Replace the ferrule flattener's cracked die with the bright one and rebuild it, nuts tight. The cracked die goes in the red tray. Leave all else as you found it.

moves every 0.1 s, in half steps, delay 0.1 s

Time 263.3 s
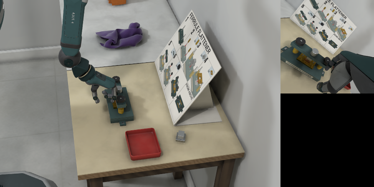C540 R467763544500600500600500503027t515516624i517571625m506544574e443622540

R550498503499500501500i499506501
R535498525499494501500i500503500
R514500538500490500500
R494500544500490500500
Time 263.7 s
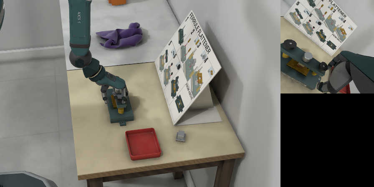C540 R476763545500600500600500504031t515516624i514579625m506544574e443622540

R477500542500490500500
R460500525i502491500
R448500506i502488500
R450502480500504500500i500485499
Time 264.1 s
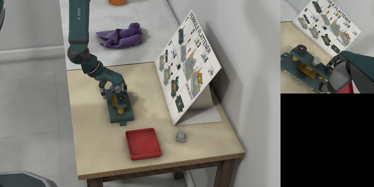C540 R472763552501600500600499509035t515516624i516587625m506544574e443622545

R463502457500510500500i499486499
R497500448500514500500i499495499
R526500455500512503500i499503500
R543500480i499505501
